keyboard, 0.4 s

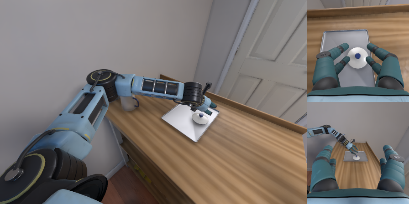R 517 107 98, -63 7 78, 77 -11 63, 112, tips 19 -66 131, 19 66 131, -19 66 131, -19 -66 131. L 256 357 420, 57 67 48, 65 0 -76, 40, tips 19 28 131, 19 -29 131, -19 -28 131, -19 28 131. Base. Head 34 38. Camera 468, 0 62 79, 100 0 0

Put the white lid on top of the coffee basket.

L> d6 f25 w7 x1
